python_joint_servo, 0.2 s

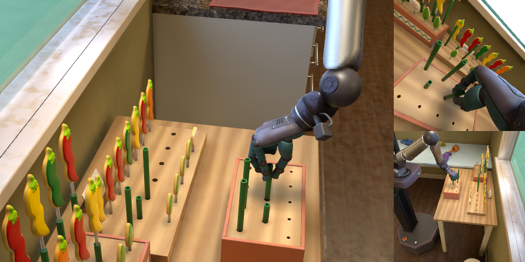R joints -10 56 41 119 58 -50 -48, 409 283 159, 0 0 -100, 98 18 0, 4, tips 13 34 125, 24 51 126, 6 54 125, -10 41 62, -21 39 56. Torso joints 821. Base. Camera 250 1181 863, 28 -78 -56, -94 -34 2
arm.servo_j([-0.178, 0.971, 0.715, 2.080, 1.013, -0.880, -0.833])
arm.gripper.move(0.004)
arm.move_thumb(0.013, 0.034, 0.125)
arm.move_index(0.024, 0.051, 0.126)
arm.move_middle(0.006, 0.054, 0.125)
arm.move_ring(-0.010, 0.041, 0.062)
arm.move_little(-0.021, 0.039, 0.056)
torso.move(0.821)
base.move(0.000, 0.000, 0.000)

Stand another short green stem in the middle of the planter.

arm.servo_j([-0.182, 0.991, 0.706, 2.075, 0.991, -0.886, -0.818])
arm.gripper.move(0.000)
arm.move_thumb(0.016, 0.041, 0.123)
arm.move_index(0.023, 0.050, 0.125)
arm.move_ring(-0.010, 0.040, 0.063)
arm.move_little(-0.021, 0.039, 0.057)
